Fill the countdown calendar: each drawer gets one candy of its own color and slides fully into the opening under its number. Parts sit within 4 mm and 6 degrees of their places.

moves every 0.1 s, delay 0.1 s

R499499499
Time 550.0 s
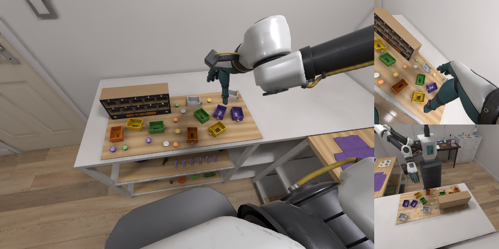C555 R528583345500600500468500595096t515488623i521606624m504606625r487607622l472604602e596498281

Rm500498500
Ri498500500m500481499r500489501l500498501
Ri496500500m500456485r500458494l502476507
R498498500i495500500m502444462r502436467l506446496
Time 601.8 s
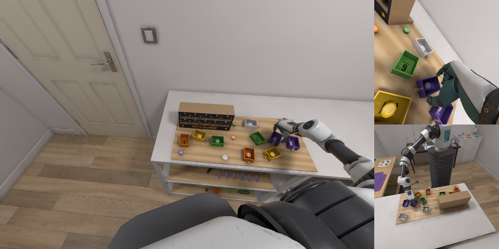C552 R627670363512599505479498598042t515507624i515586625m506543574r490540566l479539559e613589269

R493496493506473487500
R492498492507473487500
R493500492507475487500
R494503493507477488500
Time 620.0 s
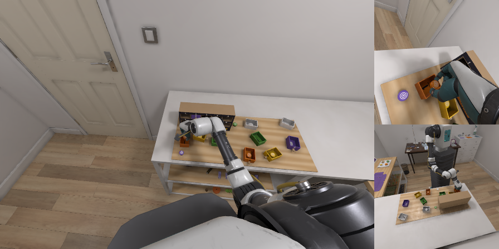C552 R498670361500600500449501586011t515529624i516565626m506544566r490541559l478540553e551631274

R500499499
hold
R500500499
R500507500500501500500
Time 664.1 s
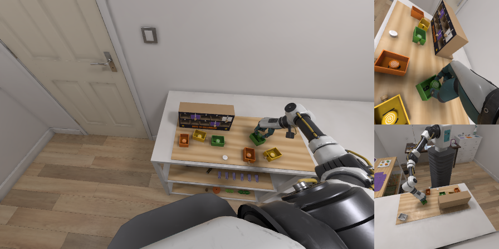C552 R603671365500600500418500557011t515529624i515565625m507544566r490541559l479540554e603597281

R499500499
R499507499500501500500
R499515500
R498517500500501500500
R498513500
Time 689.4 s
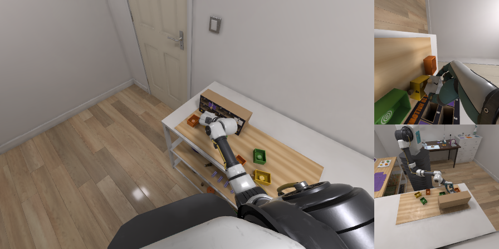C552 R530667387526572565408498540030t514516624i515577625m507545563r490543556l478542551e553631270

R485503515499523499500
R490503515499518499500
R494503513498514499500
R498501508
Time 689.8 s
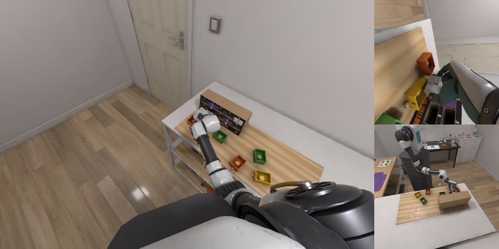C552 R526668393543573554423499563030t514516624i515577625m507545563r490543556l478542551e537631274

hold
R500499499
hold
hold
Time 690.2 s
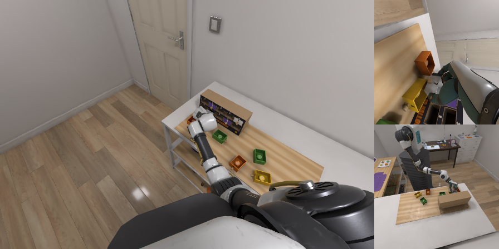C552 R526669395545573551426500567030t514516624i515577625m507545563r490543556l478542551e534629277

hold
hold
R501499499
hold
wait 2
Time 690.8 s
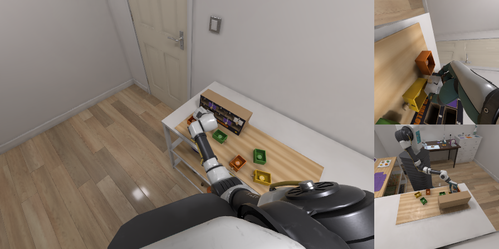C552 R526669395545573551425500567030t514516624i515577625m507545563r490543556l478542551e534629277

R499498500500501500500
R499496502497504502500
R499494504495506505500
R500493505493507507500
R500493505493507507500
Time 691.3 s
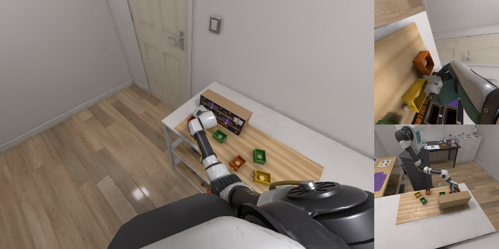C552 R526668396545577545429500570030t514516624i515577625m507545563r490543556l478542551e534629279

R500492505493506506500
R499492504493505505500
R500493503495503504500
R501495502497502502500
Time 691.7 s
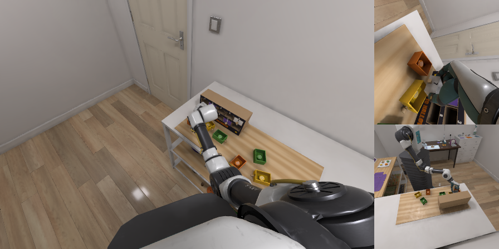C552 R526666397542584534435502576030t514516624i515577625m507545563r490543556l478542551e534626285

R501496502
R500495502
R499495502
R500497501501500499500
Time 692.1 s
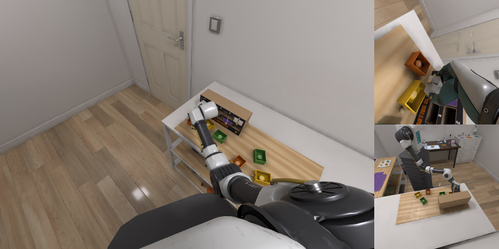C552 R527665398541585532435502576030t514516624i515577625m507545563r490543556l478542551e534625287

R500500500503500498500
R500503500506500495500
R500504499507499493500
R500505499507498493500
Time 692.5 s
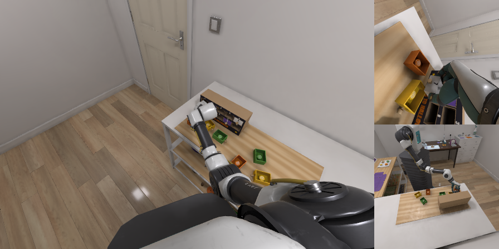C552 R527666399544582536435501576030t514516624i515577625m507545563r490543556l478542551e533625286

R501504499507497494500
R502504499507497495500
R504503500505496496500
R505501500503495497500
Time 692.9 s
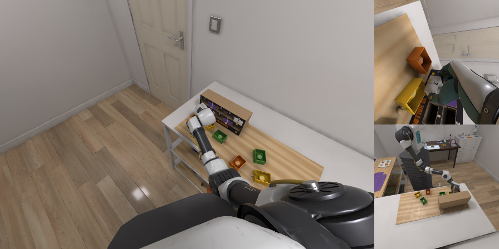C552 R528668399549575545433500574030t514516624i515577625m507545563r490543556l478542551e533627283

R506499501502495498500
R505499501502496499500
R505499502
R505499502500498500500
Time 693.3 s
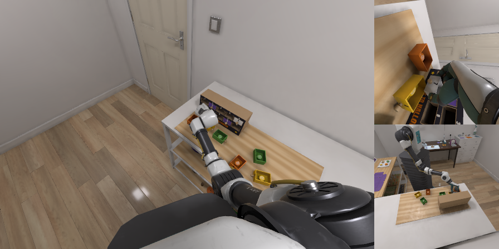C552 R530669401548572550429499570030t514516624i515577625m507545563r490543556l478542551e535627283

R505498503500498500500
R505497503500498500500
R504498503
R504498504
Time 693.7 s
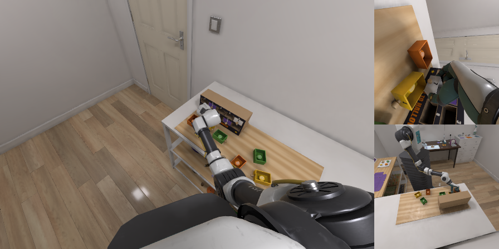C552 R532669402547572551427499568030t514516624i515577625m507545563r490543556l478542551e537627284

R504498504
R504498504
R503498502500499500500
R501498500
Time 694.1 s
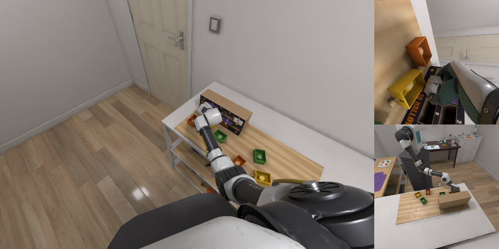C552 R534669404547572551427499568030t514516624i515577625m507545563r490543556l478542551e538626286

hold
hold
Rt502515498
hold
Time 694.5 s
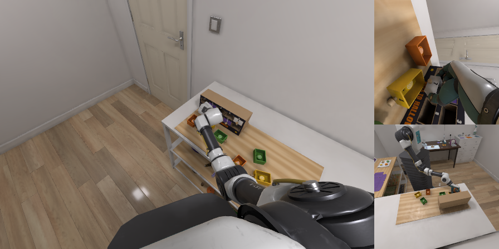C552 R534669404546573551426499568030t514516624i515577625m507545563r490543556l478542551e538626286

R498498498
hold
hold
hold
